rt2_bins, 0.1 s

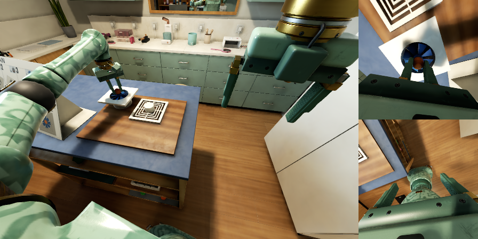R 410 -53 1108, 0 0 -100, 0 -100 0, 110. L 573 513 920, 0 -1 -100, -87 50 -1, 26. Base. Camera 189 28 1262, 64 24 -73, 35 -94 0

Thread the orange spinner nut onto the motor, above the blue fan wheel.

0 128 128 128 128 128 128 0 127 127 127 130 127 86 218 128 128 128
